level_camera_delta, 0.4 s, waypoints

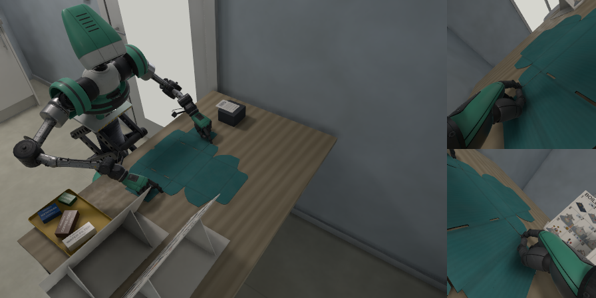R -354 1118 897, 21 98 -5, 95 -22 -20, 0, tips 33 78 94, 29 110 121, 5 41 64, -10 38 59, -22 37 54. L -116 1118 1273, 16 98 -14, -73 21 64, 0, tips 33 -78 94, 29 -110 121, 5 -40 64, -10 -38 59, -22 -37 55. Base. Camera 1931, -1 69 73, 100 1 0

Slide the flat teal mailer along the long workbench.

R499503501500500501500t500500500i500491503m500500501r500500500l500500500 L498503499501501501500t500499500i502506502m500500500r500500500l500500500 B484495496
